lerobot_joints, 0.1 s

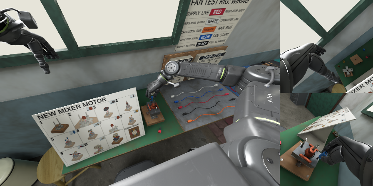R joints 92 65 -102 108 121 -57 -60, 443 -201 952, -2 3 -100, 0 100 3, 7, tips 13 28 104, 20 49 106, 6 47 105, -8 36 47, -18 35 43. L joints 150 44 -124 109 100 -68 58, 499 177 1219, 0 0 -100, -100 0 0, 81, tips 13 10 103, 18 -89 104, 3 -90 105, -11 -90 102, -24 -88 86. Torso joints 723. Base. Camera 128 -25 1390, 63 -20 -75, -31 -95 0
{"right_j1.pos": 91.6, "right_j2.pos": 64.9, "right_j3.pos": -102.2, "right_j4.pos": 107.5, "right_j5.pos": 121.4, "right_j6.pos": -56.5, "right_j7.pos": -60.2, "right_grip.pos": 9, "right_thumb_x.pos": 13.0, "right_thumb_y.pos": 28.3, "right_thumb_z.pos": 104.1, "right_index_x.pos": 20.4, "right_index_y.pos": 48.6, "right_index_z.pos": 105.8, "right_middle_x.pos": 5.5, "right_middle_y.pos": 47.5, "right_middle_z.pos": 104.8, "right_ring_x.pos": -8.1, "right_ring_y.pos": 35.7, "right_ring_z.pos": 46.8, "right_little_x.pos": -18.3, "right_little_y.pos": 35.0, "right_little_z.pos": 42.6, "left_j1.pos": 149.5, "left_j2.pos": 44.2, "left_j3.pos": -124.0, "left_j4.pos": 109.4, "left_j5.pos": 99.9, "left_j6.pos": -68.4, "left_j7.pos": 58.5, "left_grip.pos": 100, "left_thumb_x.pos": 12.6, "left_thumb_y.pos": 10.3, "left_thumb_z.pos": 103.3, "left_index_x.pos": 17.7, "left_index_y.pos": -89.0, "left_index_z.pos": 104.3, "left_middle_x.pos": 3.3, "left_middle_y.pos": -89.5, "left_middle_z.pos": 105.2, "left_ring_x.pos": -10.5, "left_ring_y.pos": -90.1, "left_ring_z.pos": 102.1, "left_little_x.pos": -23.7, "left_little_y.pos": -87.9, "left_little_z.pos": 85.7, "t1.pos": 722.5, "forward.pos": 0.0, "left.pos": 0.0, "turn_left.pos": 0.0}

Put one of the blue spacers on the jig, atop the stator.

{"right_j1.pos": 90.7, "right_j2.pos": 64.8, "right_j3.pos": -102.4, "right_j4.pos": 107.3, "right_j5.pos": 121.0, "right_j6.pos": -55.9, "right_j7.pos": -60.7, "right_grip.pos": 0, "right_thumb_x.pos": 15.1, "right_thumb_y.pos": 40.0, "right_thumb_z.pos": 100.2, "right_index_x.pos": 18.3, "right_index_y.pos": 41.5, "right_index_z.pos": 102.7, "right_middle_x.pos": 5.1, "right_middle_y.pos": 43.2, "right_middle_z.pos": 102.7, "right_ring_x.pos": -8.2, "right_ring_y.pos": 34.9, "right_ring_z.pos": 47.4, "right_little_x.pos": -18.1, "right_little_y.pos": 35.0, "right_little_z.pos": 42.6, "left_j1.pos": 149.5, "left_j2.pos": 44.2, "left_j3.pos": -124.0, "left_j4.pos": 109.4, "left_j5.pos": 99.9, "left_j6.pos": -68.4, "left_j7.pos": 58.5, "left_grip.pos": 100, "left_thumb_x.pos": 12.6, "left_thumb_y.pos": 10.3, "left_thumb_z.pos": 103.3, "left_index_x.pos": 17.7, "left_index_y.pos": -89.0, "left_index_z.pos": 104.3, "left_middle_x.pos": 3.3, "left_middle_y.pos": -89.5, "left_middle_z.pos": 105.2, "left_ring_x.pos": -10.5, "left_ring_y.pos": -90.1, "left_ring_z.pos": 102.1, "left_little_x.pos": -23.7, "left_little_y.pos": -87.9, "left_little_z.pos": 85.7, "t1.pos": 722.5, "forward.pos": -0.1, "left.pos": 0.0, "turn_left.pos": 0.0}
